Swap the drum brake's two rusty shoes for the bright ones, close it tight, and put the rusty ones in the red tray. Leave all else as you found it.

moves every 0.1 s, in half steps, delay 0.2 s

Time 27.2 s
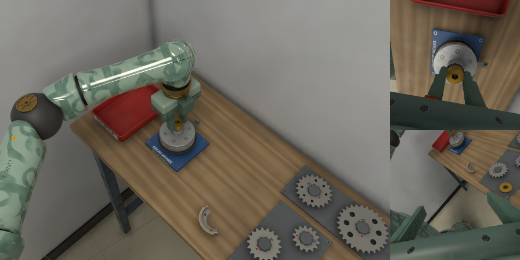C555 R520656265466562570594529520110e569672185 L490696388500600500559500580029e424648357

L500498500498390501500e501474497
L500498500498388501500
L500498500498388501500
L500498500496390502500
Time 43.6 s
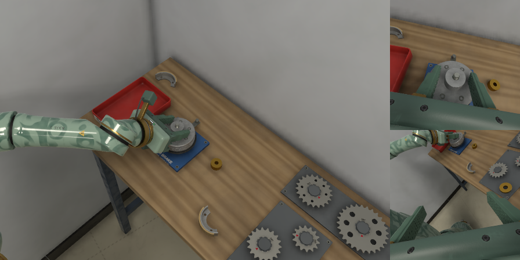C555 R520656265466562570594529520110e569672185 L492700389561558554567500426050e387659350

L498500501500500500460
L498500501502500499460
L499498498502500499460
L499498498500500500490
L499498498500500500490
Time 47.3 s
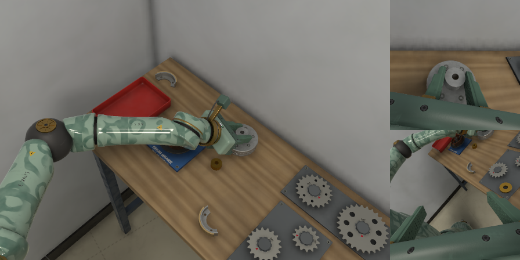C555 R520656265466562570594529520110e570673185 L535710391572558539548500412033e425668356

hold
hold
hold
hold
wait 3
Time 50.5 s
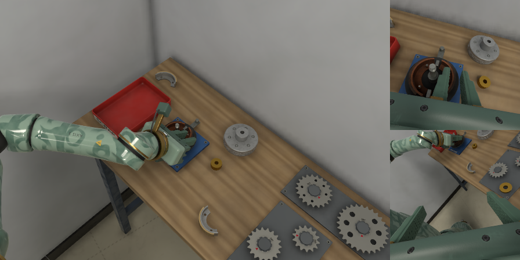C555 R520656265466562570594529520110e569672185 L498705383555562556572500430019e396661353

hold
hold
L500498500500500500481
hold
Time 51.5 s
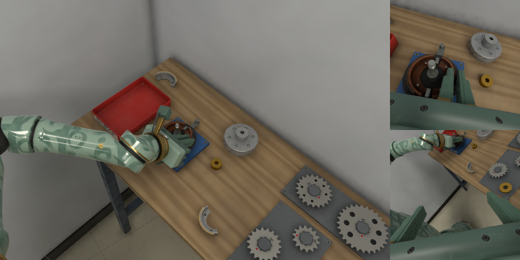C555 R520656266466562570594529520110e569672185 L498706383555562556572500430007e396661353

L500466485500504500500
L504470468500510500500
L508486438499518498500
L511504410499528498500
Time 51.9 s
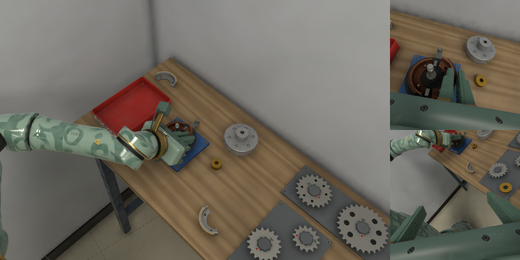C555 R520656266466562570594529520110e569672185 L499699379557562554569500428007e395660353

L510524406497530497500
L509542420497528497500
L507556445497526499500
L504558468497522499500
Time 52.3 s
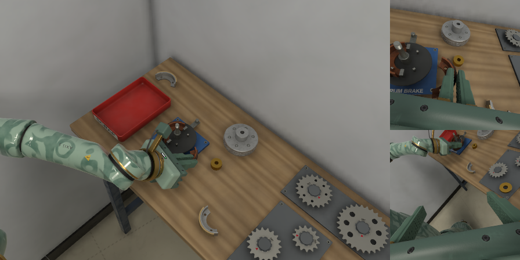C555 R520656265466562570594529520110e569672185 L501706359569561539551497414007e393661352

L501548487
L498534496500504500500
L499518498
hold
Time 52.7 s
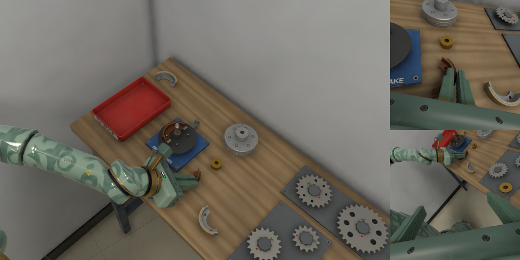C555 R520656266466562570594529520110e569672185 L501715356572561533544496410007e392664352

hold
hold
L500504500498500501512
hold
L500502500
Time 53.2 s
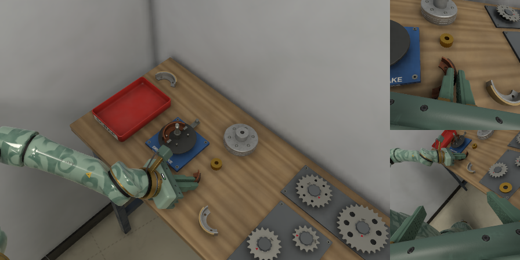C555 R520656265466562570594529520110e569672185 L501715356572561532544496410012e392664352

hold
hold
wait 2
L499478498497498499500
L499458494492494501500
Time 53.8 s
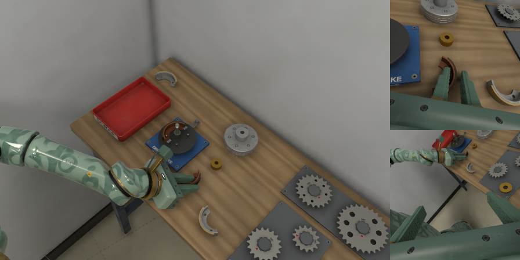C555 R520656266466562570594529520110e569672185 L502716356572562532544496410019e392664352

L501462487475482508500
L502474480460470513540
L505484472452462516540e547486517
L505490465449456518540e562480517
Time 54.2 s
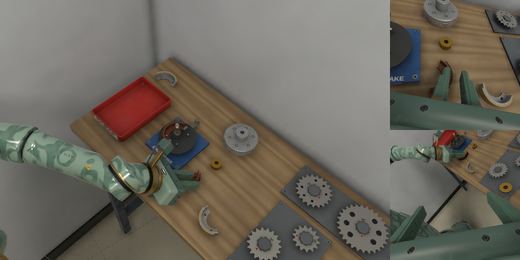C555 R520656265466562570594529520110e569672185 L502709354566569530553486416019e396662353

L506494463450450521515e568484516
L505496461455448522500
L505498461460448524500
L505500461461446526500
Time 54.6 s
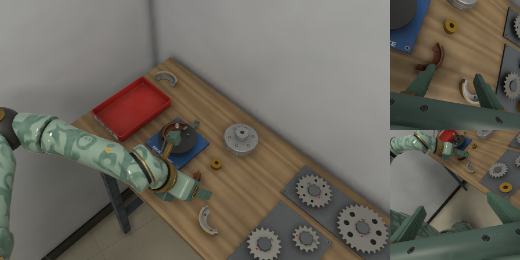C555 R520656266466562570594529520110e569672185 L503707347546586521580470449070e409658356

L504500459466442528500
L504502459469442529500
L505502461473444529500
L505504465480450528500
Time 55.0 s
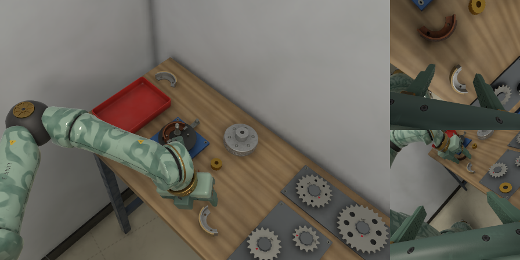C555 R520656266466562570594529520110e569672185 L504707338521597511598479495070e425653357

L503508472487462521500
L502512480492476512500
L500510489496488506500
hold
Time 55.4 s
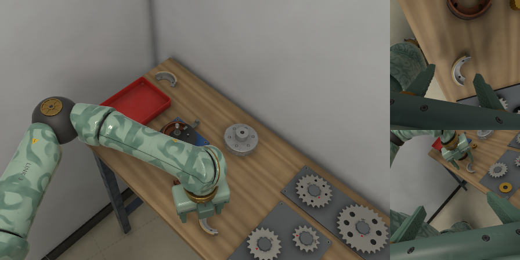C555 R520656265466562570594529520110e569672185 L505709331501600500595499531070e436650355

hold
hold
L502516499500502500460
L504532498500502500460
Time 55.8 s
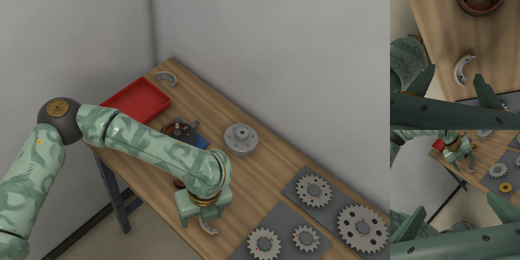C555 R520656265466562570594529520110e569672185 L505710331500600500594500533070e436650355

L502534499500500500463
L500526500
L497514499
hold
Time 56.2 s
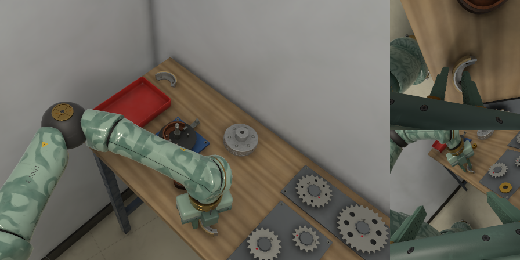C555 R520656266466562570594529520110e569672185 L506717331499600500595501532024e437654355

L499500498
hold
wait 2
L498498501500500500476
hold
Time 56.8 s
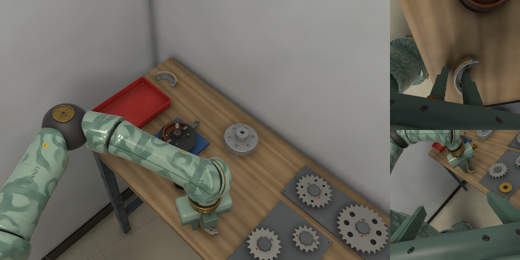C555 R520656265466562570594529520110e569672185 L506717331500600500595500532024e437655355

hold
hold
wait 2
L498482505502496499500
L496466517502486499500
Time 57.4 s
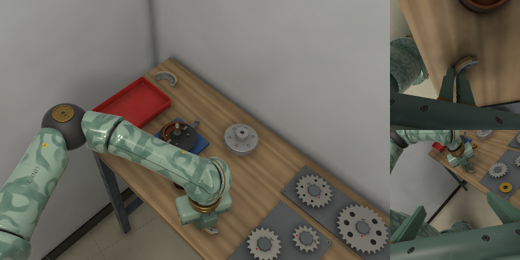C555 R520656265466562570594529520110e569672185 L505717331500600500595500532007e437655355

L492462538500458500500
L490466557498430501500e477468503
L486470569500414500500e475466502
L486474574500406500500
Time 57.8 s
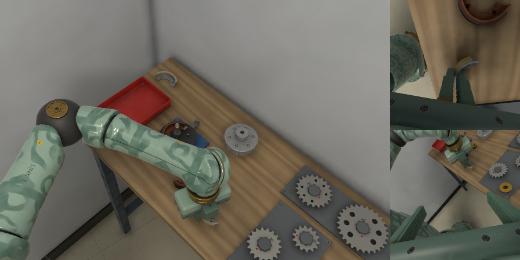C555 R520656265466562570594529520110e570673185 L504711337500600500585500553007e433649356

L485476576500404500500
L485476576501406502500
L485476576501406502500
L487476575500404500500
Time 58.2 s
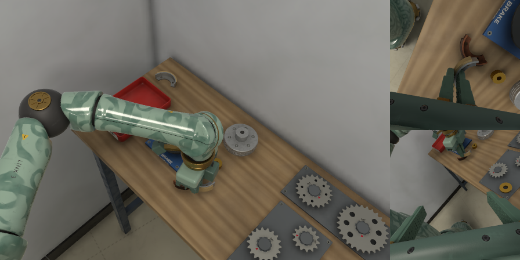C555 R520656265466562570594529520110e569672185 L501706354500600500529500596007e428644356

L487476575500404500500
L486478574500410500500
L486486565502426499500
L491496554503446501500
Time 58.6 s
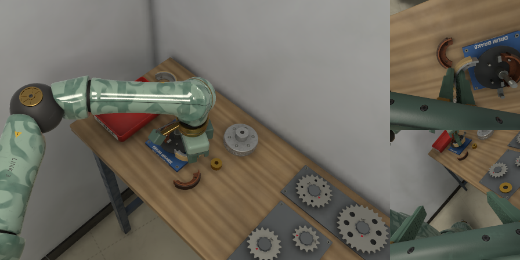C555 R520656266466562570594529520110e569672185 L498700373500600499450501587007e427640356

L493508534501470502500
L496518515500488500500
L498512505
hold
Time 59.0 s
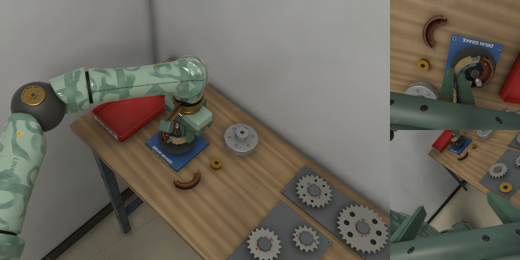C555 R520656266466562570594529520110e569672185 L496701381500600500429500570007e428641356

L499500498
L499500498
hold
hold
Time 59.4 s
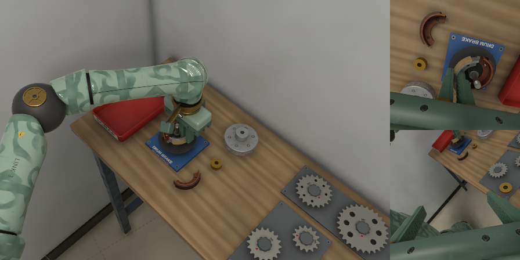C555 R520656265466562570594529520110e569672185 L496702381500600500429500570007e428641356

L500508500
L498520501
L498520501e500502500
L500514500
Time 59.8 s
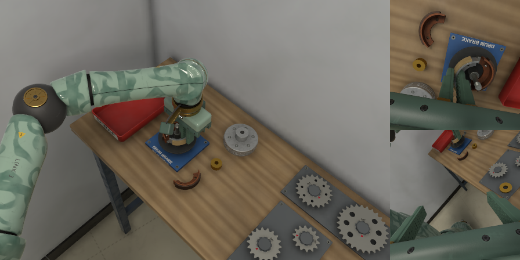C555 R520656265466562570594529520110e569672185 L496705381500600500429500570007e428642356

L499512498
L499514498
hold
hold
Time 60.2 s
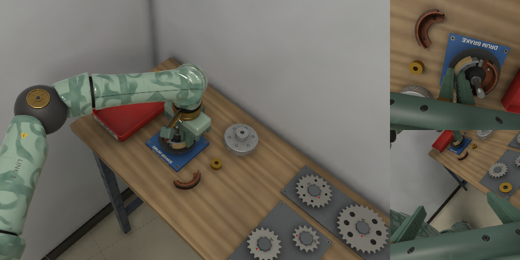C555 R520656266466562570594529520110e569672185 L496708381500600500429500570007e429643356

hold
L498500501500500500512
hold
hold
L499498498
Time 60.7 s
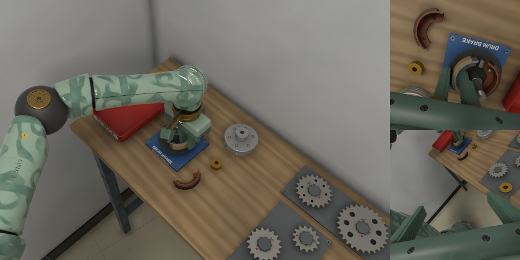C555 R520656266466562570594529520110e569672185 L496709382500600500429500570019e429643356

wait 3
L500474500
L500448500500504500500
L496444502503514497500
L493454503508530494500
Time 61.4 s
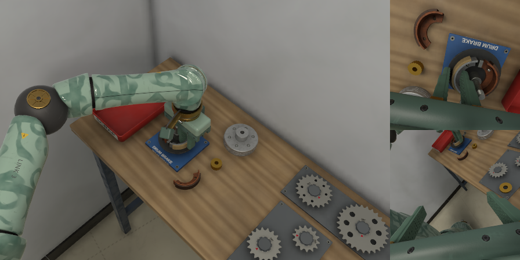C555 R520656266466562570594529520110e569672185 L496705382500600500429500570019e428641356

L491466508514554492500
L490476511519574489500
L487480514524582490500
L485482515529584492500
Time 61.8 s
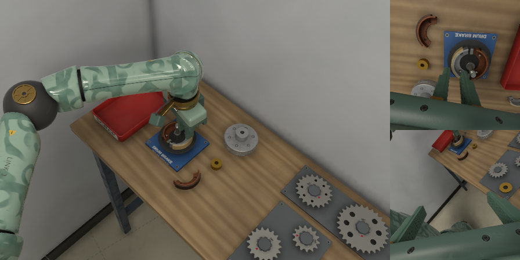C555 R520656265466562570594529520110e569673185 L495695383508599508461495592019e421641356

L485482515533584495500e454510500
L485484515534582498500
L485484515536582502500
L483486516539580505500
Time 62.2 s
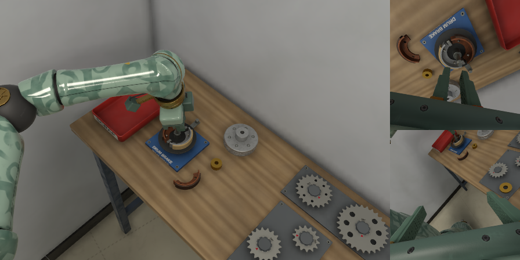C555 R520656266466562570594529520110e569673185 L492692387520596520516476596019e410644356

L483488516543580508500
L481492517546578511500
L481498517549576512500
L483504516549574514500
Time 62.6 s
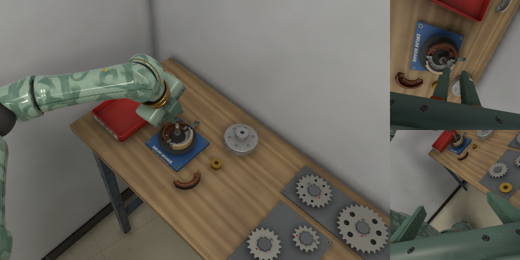C555 R520656265466562570594529520110e569673185 L488689390532589533567455558019e399648354

L488512514551570517500
L492516512554568520500
L495520509558566523500
L496520506559564525500
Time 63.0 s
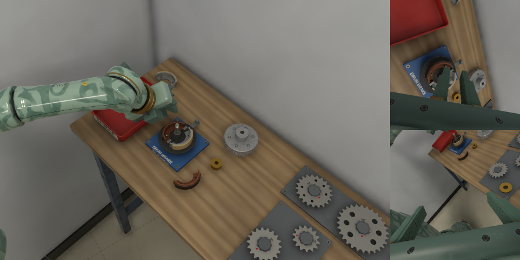C555 R520656266466562570594529520110e569673185 L486691394543579544589454495019e390652352

L498522505559560527500
L498526505557552526500
L499536503540534518500
L500544500518516507500
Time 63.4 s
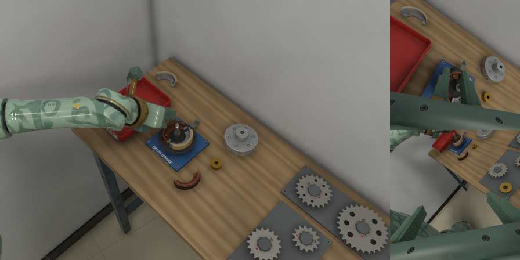C555 R520656265466562570594529520110e569672185 L485696395552566554579487440019e385655349

L498540501505504502500
L498530501
L499516498500500500500
L499504498
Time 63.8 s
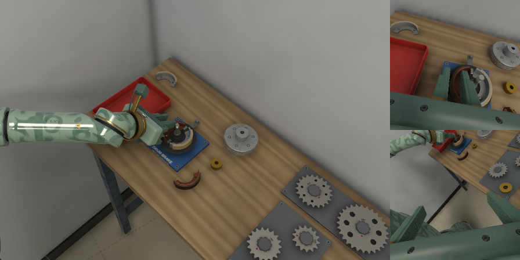C555 R520656266466562570594529520110e569672185 L485705396555562556572500430019e385657349

hold
hold
L500498500500500500481
hold
hold
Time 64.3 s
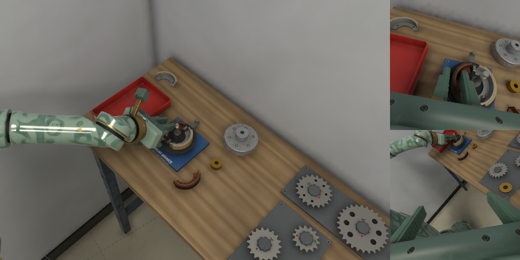C555 R520656266466562570594529520110e569672185 L485706395555562556571500430019e385657349

hold
hold
hold
L499484498
L497468499
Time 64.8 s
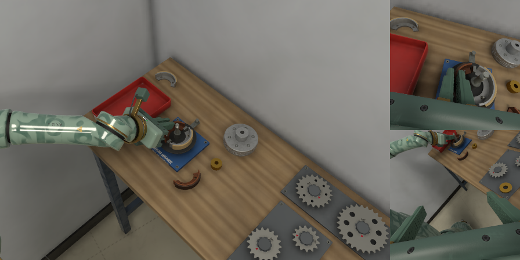C555 R520656266466562570594529520110e569672185 L485706395555562556571500430007e385657349

L489460494500496500500
L477462488500490500500
L455474480500482500500
L434492472501472502500
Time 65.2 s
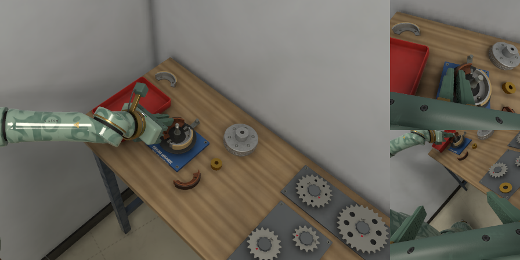C555 R520656266466562570594529520110e569672185 L483698394553562558574500433007e382655348

L422506466501466502500
L417518464502464504500
L420536465502464504500
L430550469501464502500
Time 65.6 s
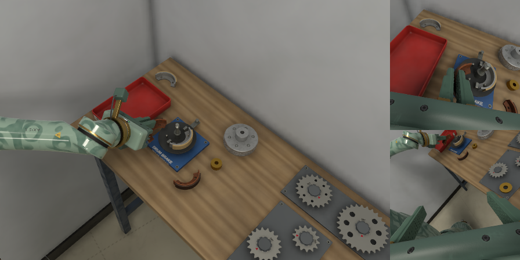C555 R520656265466562570594529520110e569673185 L469698388540561568586501449007e374655343

L450558480501470502500
L472556490501478502500
L487546495501486502500
L495534498
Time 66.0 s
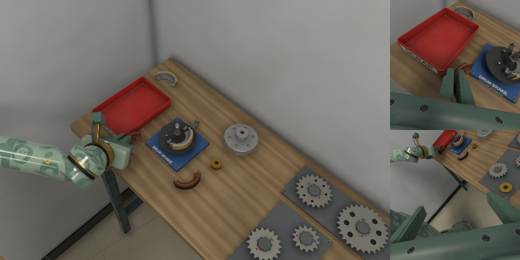C555 R520656265466562570594529520110e569672185 L456709383522561576595502470007e374656343

hold
L499504498
hold
hold
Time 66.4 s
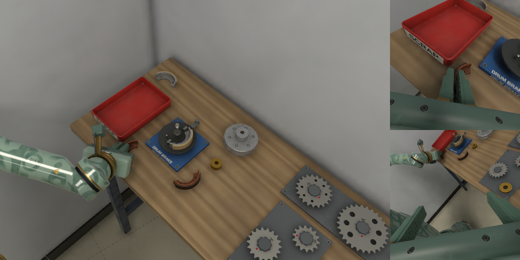C555 R520656265466562570594529520110e569672185 L455715383519560577597503474007e376657344

L499502498498500501512
hold
hold
hold
hold
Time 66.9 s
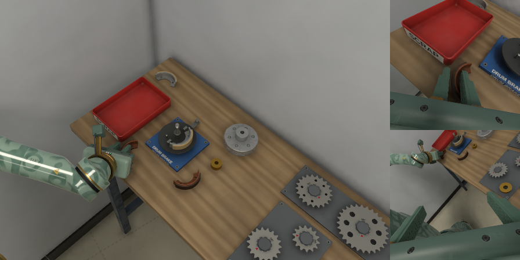C555 R520656265466562570594529520110e569673185 L455715383518561577597503474019e376657344

hold
L501478502
L502456506500502500500
L508452523496504500500
L516464543494506501500
L527478569489508500500
